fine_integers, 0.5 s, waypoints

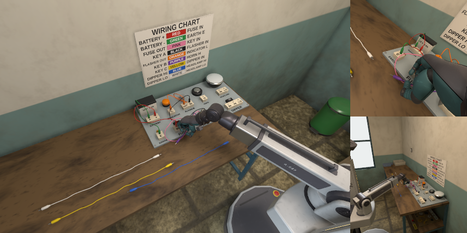R 577 415 66, -11 24 -96, 87 49 3, 5, tips 18 31 104, 18 65 105, 6 36 87, -8 31 78, -18 32 70. Base. Camera 90 646 841, 61 -23 -76, -38 -92 -3
57692,41480,6609,-14689,-25178,-2302,489,1768,3072,10370,1788,6493,10496,640,3630,8672,-848,3138,7830,-1831,3229,7030,0,0,0

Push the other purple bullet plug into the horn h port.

58705,42694,5098,-15289,-24492,-2865,470,1762,3067,10370,1802,6526,10509,635,3647,8697,-828,3097,7806,-1802,3258,7036,-11,-12,0
